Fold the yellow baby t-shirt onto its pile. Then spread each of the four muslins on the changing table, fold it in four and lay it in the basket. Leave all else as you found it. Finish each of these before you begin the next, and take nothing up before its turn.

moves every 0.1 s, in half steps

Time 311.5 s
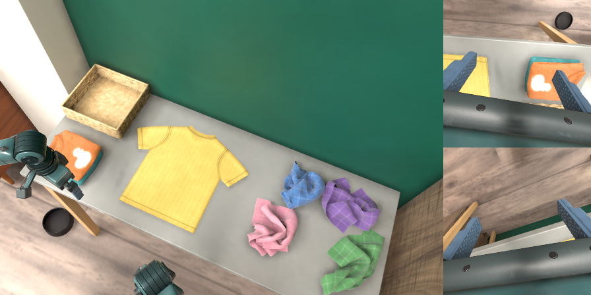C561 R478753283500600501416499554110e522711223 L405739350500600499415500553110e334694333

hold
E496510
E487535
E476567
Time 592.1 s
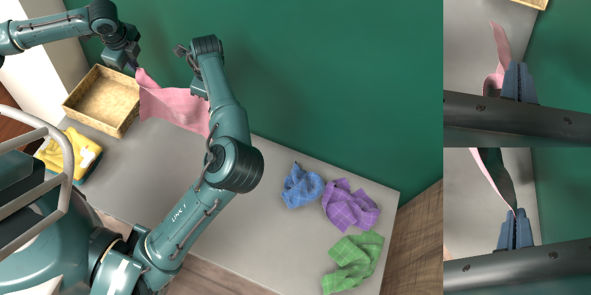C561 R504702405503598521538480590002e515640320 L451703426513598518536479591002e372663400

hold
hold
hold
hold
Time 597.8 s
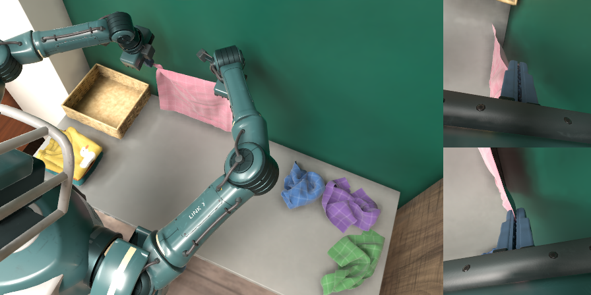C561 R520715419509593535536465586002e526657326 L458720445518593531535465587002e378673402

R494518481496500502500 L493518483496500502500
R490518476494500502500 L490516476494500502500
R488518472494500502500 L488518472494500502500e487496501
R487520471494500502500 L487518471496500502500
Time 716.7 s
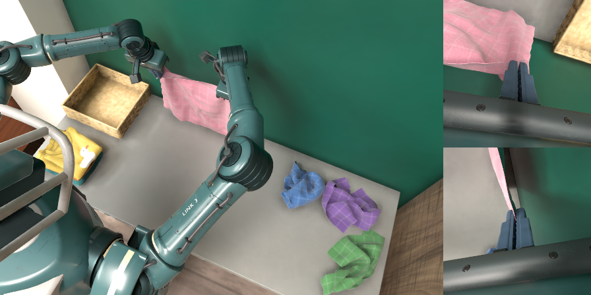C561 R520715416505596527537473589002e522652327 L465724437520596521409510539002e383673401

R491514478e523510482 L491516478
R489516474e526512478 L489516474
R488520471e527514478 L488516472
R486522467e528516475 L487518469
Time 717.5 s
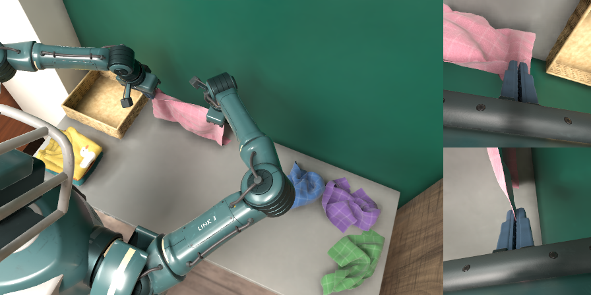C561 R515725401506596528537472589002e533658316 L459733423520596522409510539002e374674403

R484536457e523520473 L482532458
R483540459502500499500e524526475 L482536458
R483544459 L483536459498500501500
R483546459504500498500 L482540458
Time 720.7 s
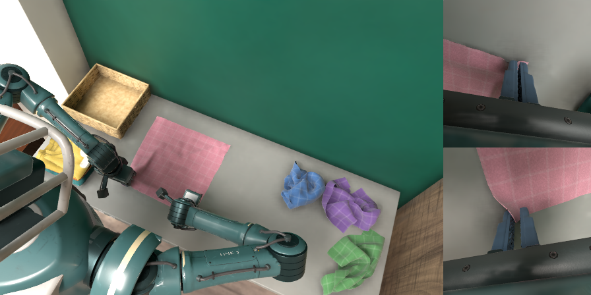C561 R494780351511592539536460585010e548700295 L437782371511599504408508538002e373698405

R499502498496500502500 L499512498495500513500
R498500496496500502505 L499510498496500510510
R497500493494500502500 L497506499499500507505
R495500489493500503500 L494502501500500504511
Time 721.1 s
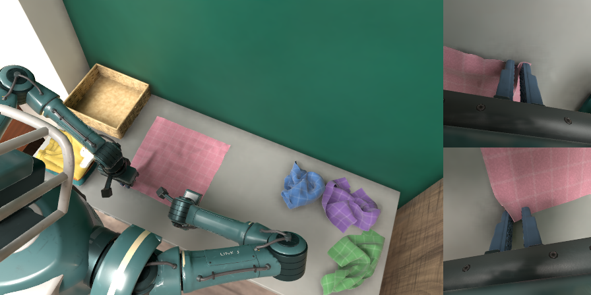C561 R494780350509593535536464586015e548699295 L437784371504600502407503538007e376698405

R494500481493500503500 L491500504500500504500
R492500475493500503500 L489500505499500503516e500488500
R491500473493500503500 L489500505499500503500e496490502
R491500473491500504503 L487500505501500502510
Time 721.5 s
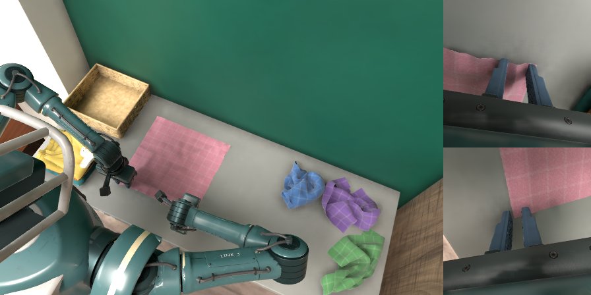C561 R492780345507595530537470588015e548699294 L435784372501600501407501538031e376697405

R495500478489500505500e502490495 L488502503501500502500
R496494486489500505507 L493496503501500502503
R501476493483500505500 L496474502500504500500
R504454498479500507506 L499450503500508500500
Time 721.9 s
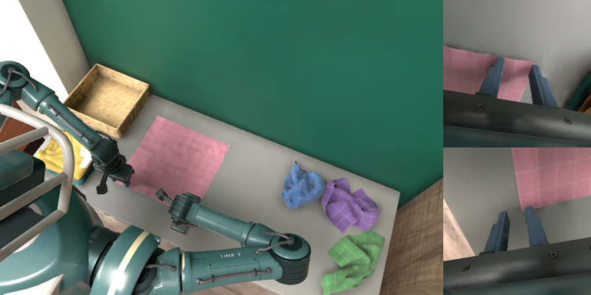C561 R492776342503598519538481591029e548696293 L433780372501600502408500540037e374695405

R505440502478500505500 L500438504500510500500
R505442502478500505500 L500438504500514500500
R504462505484500504500 L501458506500516500500
R503484507492500501503 L502480510499518503500
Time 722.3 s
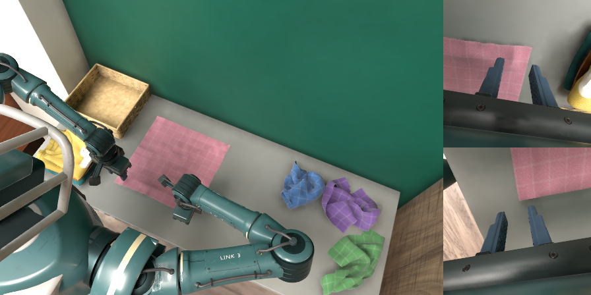C561 R492766343499600507538494592034e548689293 L433769373501600502413500549037e371688405

R505496513 L504490516499522503500
R509498520497500499500 L508492518500526500500
R511498526497500499500 L509492522500528500500
R513498529497500499503e496488521 L509494527500528500500
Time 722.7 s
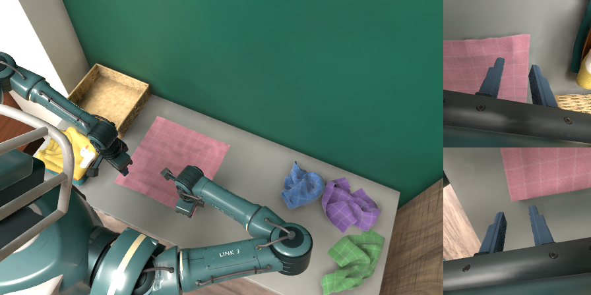C561 R494765347500600504538496592037e548689297 L435767378501600501424500565037e371686405

R516500532497500499500 L510494528500530500500
R515500535497500499500 L510496528499532503500
R516500537 L511496530499534503500
R516500537 L512496529500534500500e502492499
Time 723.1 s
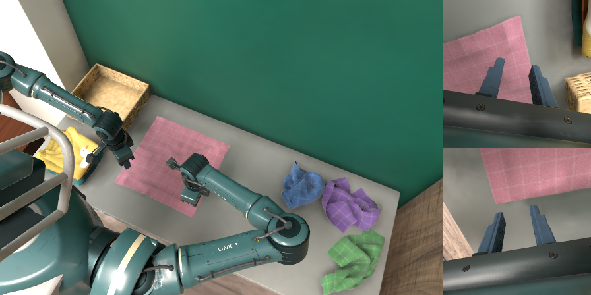C561 R498765355500600503538497592037e547687302 L437767384500600500443500582037e370686405

R516500537497500499500 L511498530500534500500
R516498537 L511498530500534500500
R514500533 L510498528500532500500
R513500529 L511500526500532500500
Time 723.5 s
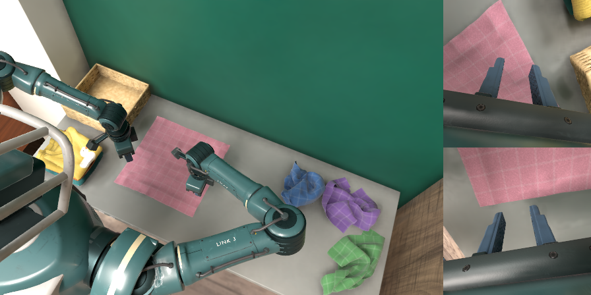C561 R501765363501600501538498592037e546687306 L439766391500600500465500594037e371686405

R512502528 L509502522500532500500
R511504526500500500500 L509502522500530500500
R511506526 L509504522500528500500
R510506524498500501500 L509508520502530499500
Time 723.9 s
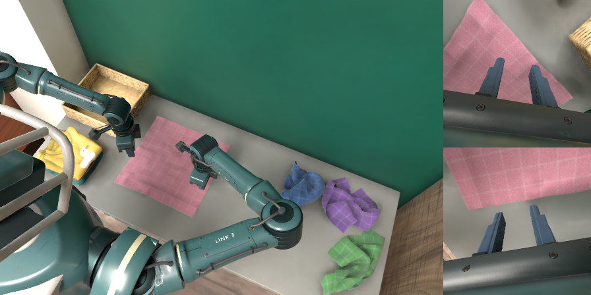C561 R503766368500600501538499592037e544687309 L441767395500600500487500599037e372687405

R508510525 L509510520502530499500e506500499
R508514525e492498521 L509512520500530500500
R510516524e493498518 L509514520500530500500
R509514522e494506516 L507516521500530500500
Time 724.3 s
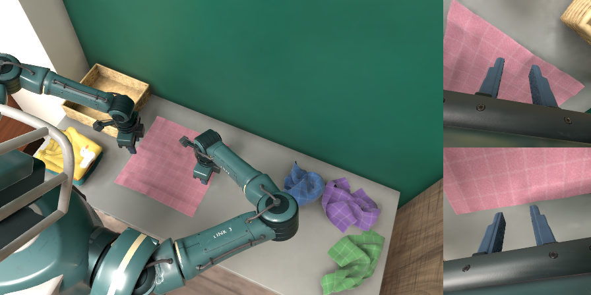C561 R505769374500600500538500592037e543688314 L443770400500600500510500599037e373688405

R509518520 L507516521500530500500
R509518522500500500500 L508518518500532500500
R508520523 L508520518502532499500
R507518521 L508518518502528499500
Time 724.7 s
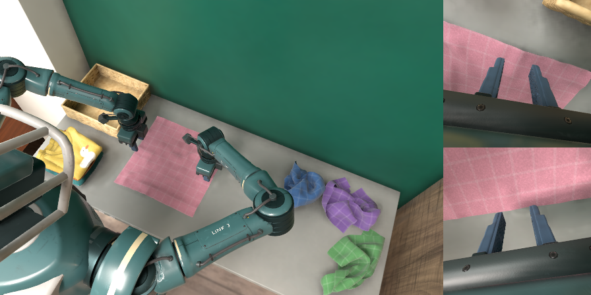C561 R507773378500600500538500592037e541690317 L445774404500600500533500594037e375691405

R505510513 L505512511500518500500
hold
R500500500 L500500500
hold
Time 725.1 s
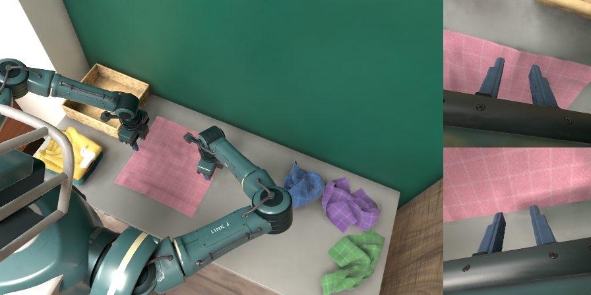C561 R507774379500600500538500592037e541691318 L445775405500600500538500592037e376692405

hold
hold
R499512498 L500512500
R499524498 L499524498
R499530498 L497532499
